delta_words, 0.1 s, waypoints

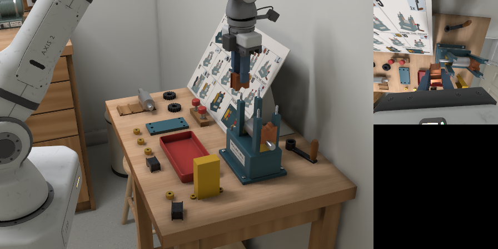R 124 478 1090, 0 100 0, 47 0 -88, 26. Base. Camera 1551, -1 49 87, 100 3 0

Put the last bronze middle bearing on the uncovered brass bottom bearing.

R right 17 up 39 near 37 cw 7 close 25 B501500500
